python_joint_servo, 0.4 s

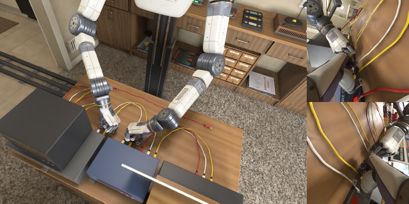R joints 34 19 -61 68 39 -38 -57, 595 -66 821, 51 -23 -83, 8 97 -22, 0, tips 18 38 106, 19 52 107, 7 44 64, -10 41 57, -22 40 52. L joints 29 15 -39 57 82 -41 -112, 605 61 823, 52 -15 -84, 8 99 -12, 0, tips 17 -35 106, 19 -50 108, 7 -44 67, -10 -40 59, -21 -40 54. Torso joints 871. Camera 916 187 1572, -60 -10 -79, -30 95 10
right.servo_j([0.601, 0.328, -1.061, 1.194, 0.681, -0.670, -0.991])
right.gripper.move(0.000)
right.move_thumb(0.018, 0.038, 0.106)
right.move_index(0.019, 0.052, 0.107)
right.move_middle(0.007, 0.044, 0.064)
right.move_ring(-0.010, 0.041, 0.057)
right.move_little(-0.022, 0.040, 0.052)
left.servo_j([0.499, 0.260, -0.688, 0.986, 1.429, -0.715, -1.955])
left.gripper.move(0.000)
left.move_thumb(0.017, -0.035, 0.106)
left.move_index(0.019, -0.050, 0.108)
left.move_middle(0.007, -0.044, 0.067)
left.move_ring(-0.010, -0.040, 0.059)
left.move_little(-0.021, -0.040, 0.054)
torso.move(0.871)

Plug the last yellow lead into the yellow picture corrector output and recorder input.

right.servo_j([0.624, 0.309, -1.066, 1.142, 0.720, -0.656, -1.027])
right.move_thumb(0.019, 0.045, 0.102)
right.move_index(0.021, 0.044, 0.103)
right.move_middle(0.007, 0.045, 0.063)
right.move_ring(-0.011, 0.044, 0.055)
right.move_little(-0.022, 0.042, 0.051)
left.servo_j([0.529, 0.234, -0.680, 0.926, 1.446, -0.725, -1.988])
left.move_thumb(0.019, -0.047, 0.100)
left.move_index(0.021, -0.040, 0.101)
left.move_middle(0.007, -0.045, 0.063)
left.move_ring(-0.010, -0.042, 0.056)
left.move_little(-0.021, -0.041, 0.051)
